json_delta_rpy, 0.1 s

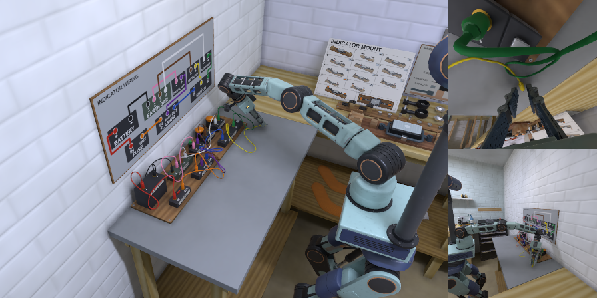R 541 -393 33, -45 -38 -81, 65 -76 0, 23. Base. Camera 147 967 1009, 31 -71 -63, -92 -40 0

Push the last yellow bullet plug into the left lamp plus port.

{"arm": {"position": {"x": -0.2, "y": -0.1, "z": -2.1}}}
